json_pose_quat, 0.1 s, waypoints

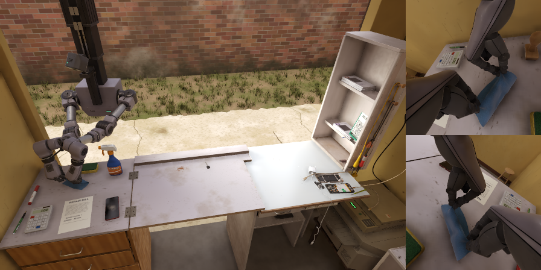R 658 -66 72, -36 4 -93, 88 33 -33, 0, tips 15 37 125, 21 49 125, 5 47 125, -12 43 56, -28 40 51. L 683 30 74, -30 8 -95, -76 59 29, 0, tips 14 -41 125, 21 -50 125, 5 -46 125, -12 -43 56, -28 -40 50. Base. Camera 1702 721 1086, -82 3 -57, 3 100 0
{"right": {"position": [0.658, -0.066, 0.072], "rotation": [0.162, -0.571, -0.800, 0.090], "gripper": 0.000, "thumb": [0.015, 0.037, 0.125], "index": [0.021, 0.049, 0.125], "middle": [0.005, 0.047, 0.125], "ring": [-0.012, 0.043, 0.056], "little": [-0.028, 0.040, 0.051]}, "left": {"position": [0.683, 0.030, 0.074], "rotation": [0.115, 0.443, -0.883, -0.105], "gripper": 0.000, "thumb": [0.014, -0.041, 0.125], "index": [0.021, -0.050, 0.125], "middle": [0.005, -0.046, 0.125], "ring": [-0.012, -0.043, 0.056], "little": [-0.028, -0.040, 0.050]}, "base": [0.000, 0.000, 0.000]}

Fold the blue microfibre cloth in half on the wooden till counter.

{"right": {"position": [0.665, -0.069, 0.067], "rotation": [0.151, -0.579, -0.797, 0.082], "thumb": [0.017, 0.057, 0.118], "index": [0.020, 0.039, 0.121], "middle": [0.005, 0.040, 0.121], "ring": [-0.012, 0.042, 0.056], "little": [-0.027, 0.040, 0.051]}, "left": {"position": [0.695, 0.028, 0.068], "rotation": [0.091, 0.435, -0.892, -0.090], "gripper": 0.001, "thumb": [0.017, -0.062, 0.117], "index": [0.020, -0.038, 0.121], "middle": [0.005, -0.038, 0.121], "ring": [-0.012, -0.042, 0.056], "little": [-0.027, -0.039, 0.052]}, "base": [0.000, 0.000, -0.001]}
